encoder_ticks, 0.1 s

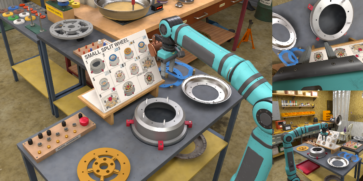R joints -6 -7 93 0 94 -11, 577 56 225, -1 1 -100, -29 96 1, 46. Base. Camera -378 736 986, 70 -38 -60, -46 -89 2
1979,1970,3109,2052,3115,1926,46,0,0,2048

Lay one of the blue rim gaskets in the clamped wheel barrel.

2044,2035,3054,2048,3104,1861,46,0,0,2048
